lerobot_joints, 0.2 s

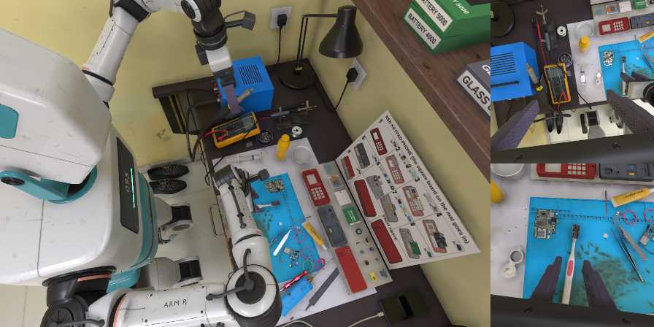R joints 101 11 -115 106 74 -69 106, 452 -20 51, 34 -4 -94, -11 -99 0, 39. L joints 124 49 -88 103 110 -105 57, 429 228 351, 18 0 -98, -1 -100 0, 128. Torso joints 305. Base. Camera 333 -268 898, 13 43 -89, 97 -26 2
{"right_j1.pos": 101.2, "right_j2.pos": 11.1, "right_j3.pos": -115.1, "right_j4.pos": 106.4, "right_j5.pos": 73.7, "right_j6.pos": -69.4, "right_j7.pos": 106.4, "right_grip.pos": 31, "left_j1.pos": 123.9, "left_j2.pos": 48.6, "left_j3.pos": -87.7, "left_j4.pos": 103.3, "left_j5.pos": 110.4, "left_j6.pos": -105.5, "left_j7.pos": 57.4, "left_grip.pos": 100, "t1.pos": 304.5, "forward.pos": 0.0, "left.pos": 0.0, "turn_left.pos": 0.0}

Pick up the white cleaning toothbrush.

{"right_j1.pos": 99.7, "right_j2.pos": 10.4, "right_j3.pos": -116.4, "right_j4.pos": 105.4, "right_j5.pos": 72.0, "right_j6.pos": -68.4, "right_j7.pos": 107.1, "right_grip.pos": 31, "left_j1.pos": 123.9, "left_j2.pos": 48.6, "left_j3.pos": -87.7, "left_j4.pos": 103.3, "left_j5.pos": 110.4, "left_j6.pos": -105.5, "left_j7.pos": 57.4, "left_grip.pos": 100, "t1.pos": 304.4, "forward.pos": 0.2, "left.pos": 0.0, "turn_left.pos": 0.0}
